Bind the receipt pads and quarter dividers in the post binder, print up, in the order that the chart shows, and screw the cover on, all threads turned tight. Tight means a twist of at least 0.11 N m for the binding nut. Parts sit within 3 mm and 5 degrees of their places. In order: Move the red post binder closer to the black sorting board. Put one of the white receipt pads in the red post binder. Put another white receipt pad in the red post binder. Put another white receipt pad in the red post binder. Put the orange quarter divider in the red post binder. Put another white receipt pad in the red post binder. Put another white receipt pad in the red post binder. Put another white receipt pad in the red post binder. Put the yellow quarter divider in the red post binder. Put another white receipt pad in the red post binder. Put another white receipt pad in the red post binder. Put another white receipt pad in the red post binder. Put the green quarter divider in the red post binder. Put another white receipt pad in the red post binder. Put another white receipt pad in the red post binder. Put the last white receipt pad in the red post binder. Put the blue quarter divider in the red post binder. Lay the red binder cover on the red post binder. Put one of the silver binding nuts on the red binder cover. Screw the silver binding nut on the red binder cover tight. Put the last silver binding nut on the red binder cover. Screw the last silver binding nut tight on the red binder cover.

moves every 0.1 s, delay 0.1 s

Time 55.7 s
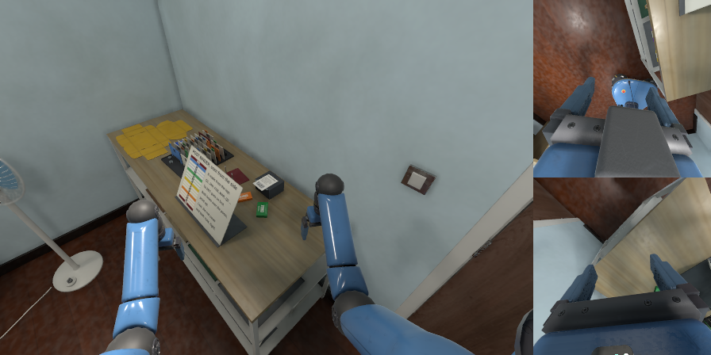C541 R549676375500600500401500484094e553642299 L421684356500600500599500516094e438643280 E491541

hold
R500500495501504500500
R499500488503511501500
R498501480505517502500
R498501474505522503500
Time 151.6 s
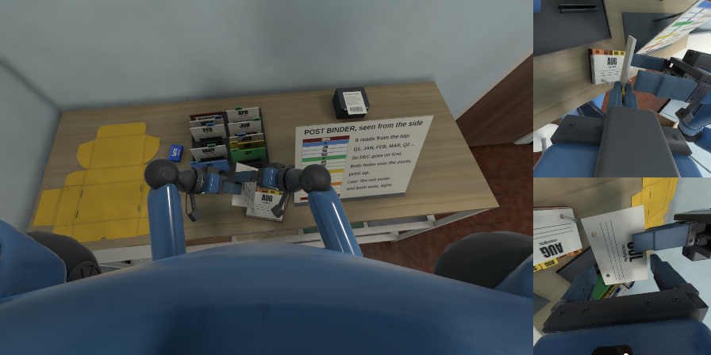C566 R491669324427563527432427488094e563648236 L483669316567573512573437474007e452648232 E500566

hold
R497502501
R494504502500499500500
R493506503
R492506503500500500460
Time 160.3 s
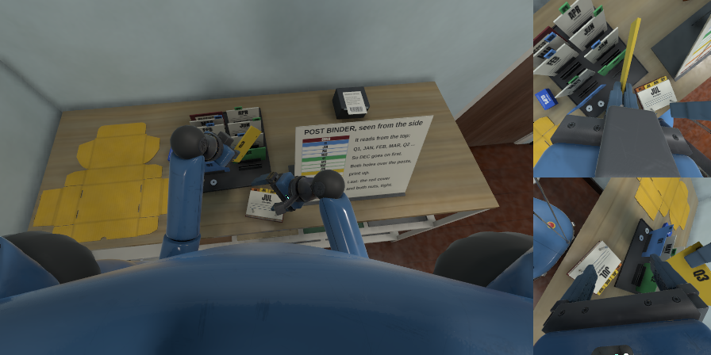C566 R502672314432571518443434549094e564647230 L480662341533587537577498436007e451649252 E500566

R486484508529482507500 L505515447476486474500
R485491508526484500500 L504514451477487476500
R484500509522487492500 L504512458479489479500
R484508509517490487500 L503509467482493483500
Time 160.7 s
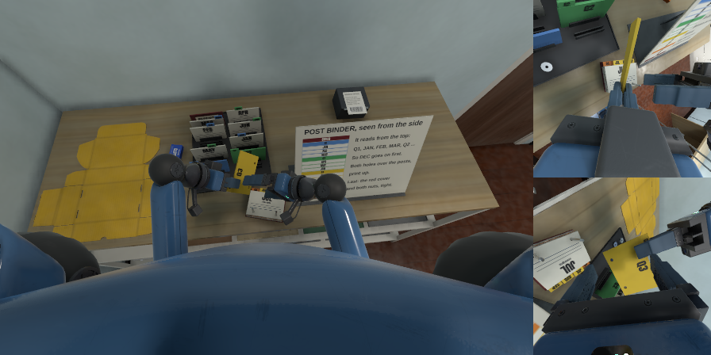C566 R495666318422558525441419502094e565647228 L482668319559579518578450462007e451648234 E500566

R487509507509494491500 L502505482490496491500
R492507504 L501502495497499497500
R496504502500500499500
hold
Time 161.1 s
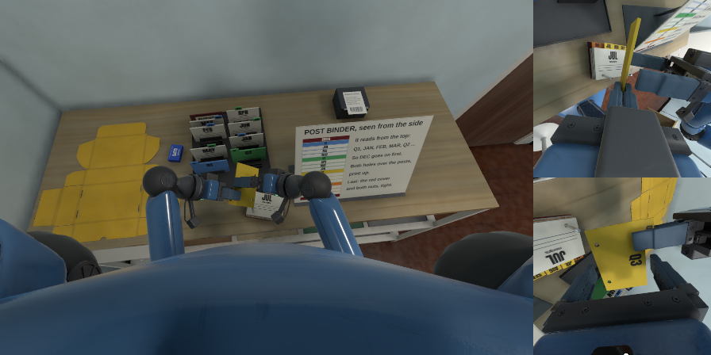C566 R491670320427562527433427488094e565648233 L483670312567573512573437473007e453647228 E500566

hold
hold
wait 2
R499502500499500500500
R497504501
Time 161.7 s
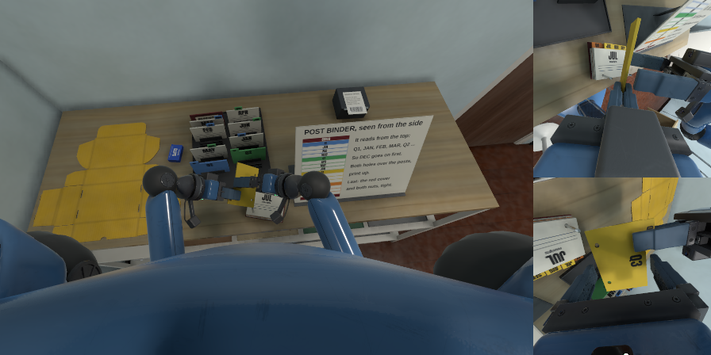C566 R490670320427563527433427488094e565648233 L483670312567573512573437473007e453647228 E500566

R493506502
R492506503500500499460
R495504502500500499460
R498501501500500500460
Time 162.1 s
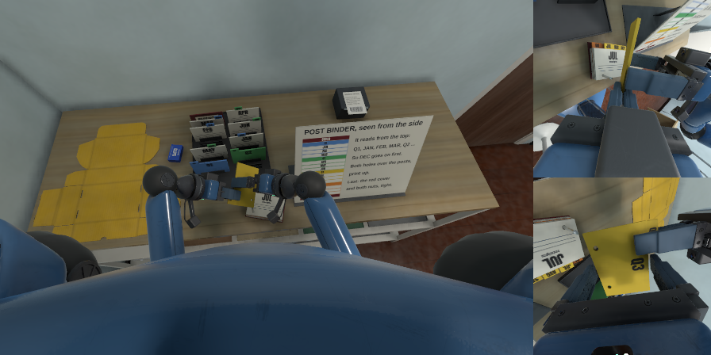C566 R488672321427564526432427488094e565648235 L483670312567573512573437473007e453647228 E500566

hold
R500500499500500500490
R500500500500500500490
R500500500500500500490 L500500500500500500513
hold
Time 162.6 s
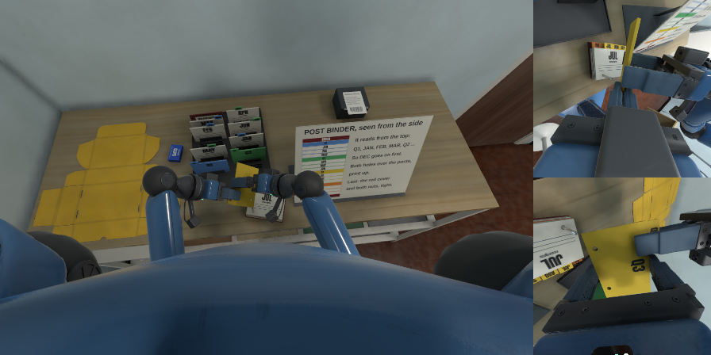C566 R487673321427564526432427488089e565648235 L483670312567573512573437473007e453647228 E500566

hold
hold
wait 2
L499499499
R501501500 L496496499
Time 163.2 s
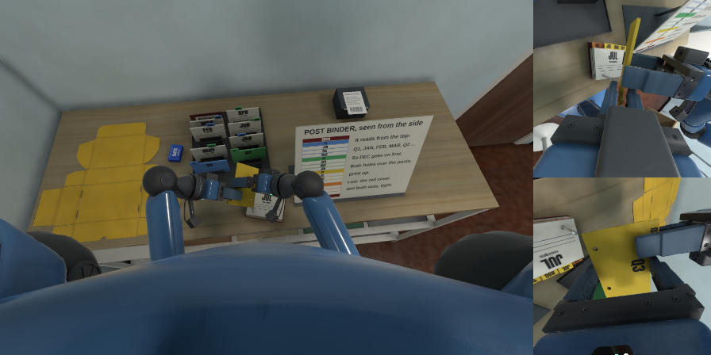C566 R487673321428564526432428488089e565648235 L483670312567573512573437473020e453647228 E500566

R503502500 L493492499
R505504501 L489487498
R506506501499501500500 L486485500
R507509502492508499500 L485488516502500503500
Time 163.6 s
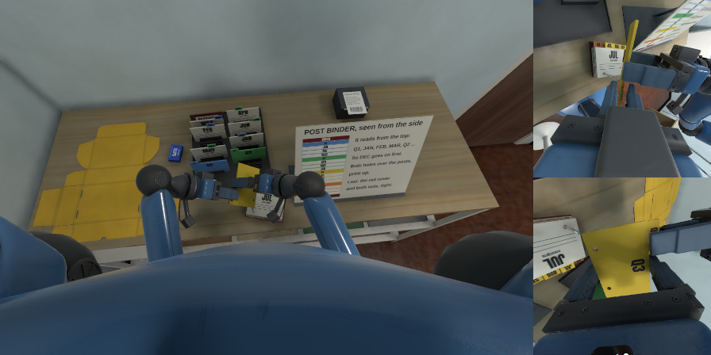C566 R488674321428564526432428488089e565648235 L481667311567573512573437473020e454647229 E500566

R508512503484516497500 L487492534505501506495
R509514504479523494500 L491499547507506509500
R510515504476527493500 L494505555508511512500
R510514504476529492500 L498510560509516516500
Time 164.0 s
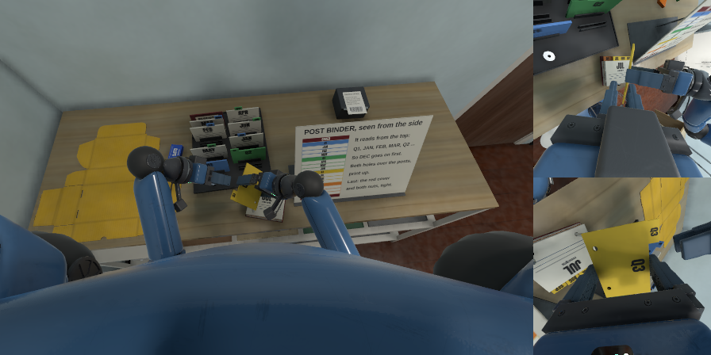C566 R492679323437572527430431519089e564648237 L474663324562577514576445466019e452649244 E500566

R509513503477530491500 L500514561510521519500
R509512502479531490500 L501517562509525520500
R509511501480531489500 L502518562507527521500
R508510501481532489500 L502518562506528521500
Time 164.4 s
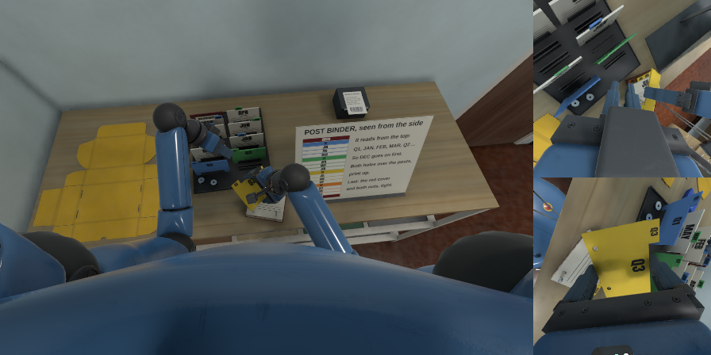C566 R496685324459588523443456569089e561649244 L474669351543590509572471437015e450646271 E500566

R507509500482532488500 L501518560505529520500
R506507499484533488500 L500517557504529519500
R505505498486533489500 L500515553503528518500
R504504497488530490500 L500513544502525515500
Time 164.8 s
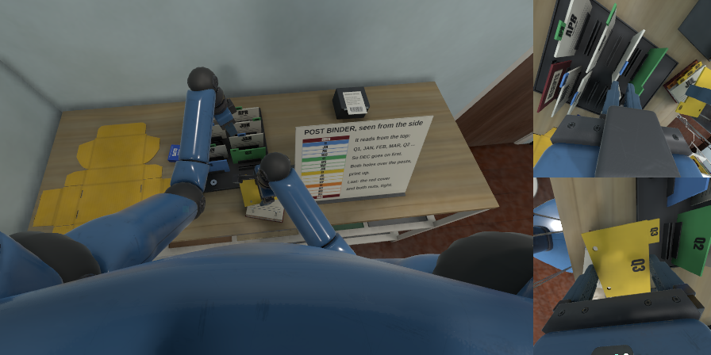C566 R499689324485598511480486597089e554649254 L474677377517598501543494410015e456634298 E500566

R503503497491525491500 L500509534501520512500
R501501498495515494500 L499505519501511507500
hold
R500499499
